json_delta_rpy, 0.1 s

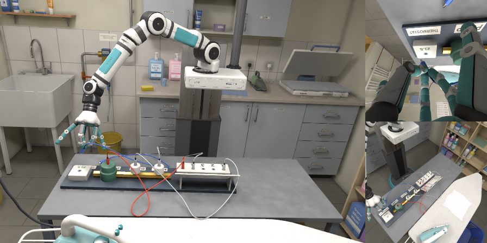R 522 -549 132, 56 -7 -83, 72 53 44, 5, tips 0 -8 144, 98 -32 140, 8 7 146, -9 8 146, -98 -32 141. Base. Camera 1527 -186 706, -91 5 -40, 3 100 6

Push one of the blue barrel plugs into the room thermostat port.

{"arm": {"position": {"x": 4.6, "y": -3.8, "z": -1.4}, "rotation": {"roll": 3.0, "pitch": -2.3, "yaw": -1.2}, "grip": 0.00}}
